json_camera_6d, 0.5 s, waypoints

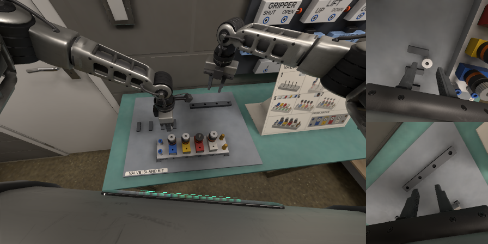R 138 -148 531, 0 54 84, 93 30 -20, 34. L -61 8 526, 0 54 84, 9 84 -54, 41. Base. Head 4 57. Camera 1330, 0 -54 -84
{"right": {"position": [0.138, -0.148, 0.531], "rotation": [0.363, -0.782, 0.507, 0.932, 0.305, -0.197], "gripper": 0.034}, "left": {"position": [-0.061, 0.008, 0.526], "rotation": [0.996, -0.072, 0.049, 0.087, 0.838, -0.539], "gripper": 0.041}, "base": [0.000, 0.000, 0.000], "head": [0.067, 0.998]}

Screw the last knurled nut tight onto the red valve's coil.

{"right": {"position": [0.138, -0.148, 0.531], "rotation": [0.363, -0.782, 0.507, 0.932, 0.305, -0.197], "gripper": 0.034}, "left": {"position": [-0.061, 0.028, 0.556], "rotation": [0.997, -0.069, 0.047, 0.083, 0.838, -0.539], "gripper": 0.041}, "base": [0.000, 0.000, 0.000], "head": [0.067, 0.998]}
